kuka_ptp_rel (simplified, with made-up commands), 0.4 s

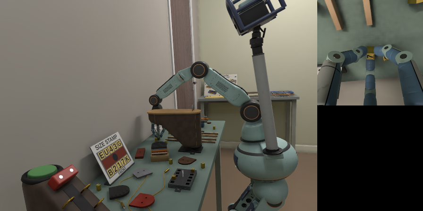R joints 4 34 84 0 54 -50, 551 -40 31, -1 0 -100, 69 72 -1, 15, tips 0 -14 147, 14 8 147, -14 9 147. Torso joints 276. Base. Camera 130 1334 485, 28 -95 -17, -96 -27 -8

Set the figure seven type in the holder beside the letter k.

PTP_REL {A1 0.06, A2 -5.29, A3 -4.31, A4 -0.04, A5 9.54, A6 -2.83}
GRIP(0.0)
SET_thumb({thumb_x 0.0, thumb_y 6.3, thumb_z -2.3})
SET_index({index_x -4.9, index_y -3.2, index_z -4.0})
SET_middle({middle_x 6.5, middle_y -4.5, middle_z -3.9})
